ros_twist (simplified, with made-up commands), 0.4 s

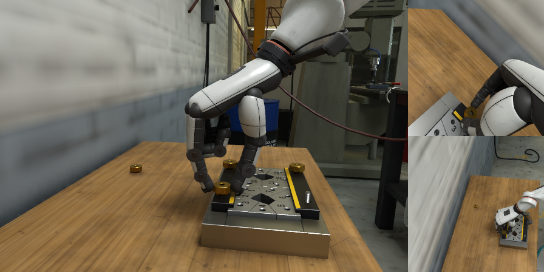R 571 150 76, 3 1 -100, 97 25 3, 13, tips 27 41 177, 22 87 178, 9 63 99, -14 58 88, -31 58 79. Base. Camera 520 618 243, 16 -97 -20, -99 -16 1

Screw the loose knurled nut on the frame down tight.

twist: {linear: {x: 0.000, y: 0.000, z: 0.000}, angular: {x: 0.00, y: 0.00, z: 0.00}}
gripper: {position: 0.005}
thumb: {thumb_x: -0.058, thumb_y: 0.021, thumb_z: 0.001}
index: {index_x: 0.053, index_y: -0.021, index_z: 0.001}
middle: {middle_x: 0.000, middle_y: 0.000, middle_z: 0.000}
ring: {ring_x: 0.000, ring_y: 0.000, ring_z: 0.000}
little: {little_x: 0.000, little_y: 0.000, little_z: 0.000}
cmd_vel: {linear: {x: 0.000, y: 0.000}, angular: {z: 0.000}}
